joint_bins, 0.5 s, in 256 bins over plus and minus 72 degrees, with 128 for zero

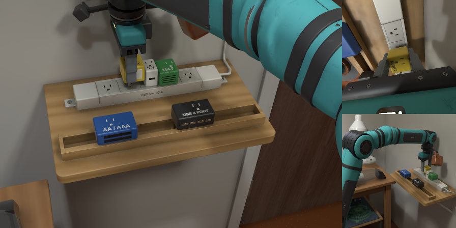R joints -5 19 82 0 78 106, 847 73 69, -1 0 -100, 98 -19 -1, 43. Camera 177 355 621, 63 -37 -68, -46 -88 5

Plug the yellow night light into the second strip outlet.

128 128 130 128 126 128 77
